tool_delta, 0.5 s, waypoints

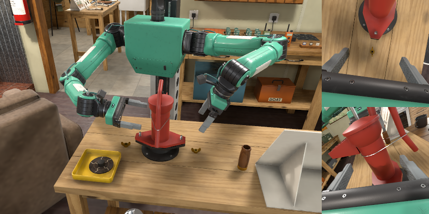R -66 525 824, 98 13 -13, -16 24 -96, 101. L 159 524 802, -42 91 5, 12 0 99, 110. Base. Camera 677, 1 51 86, 100 -1 0

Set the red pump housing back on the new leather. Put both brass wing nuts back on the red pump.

R509499462467467594479 L500500500 B500500500
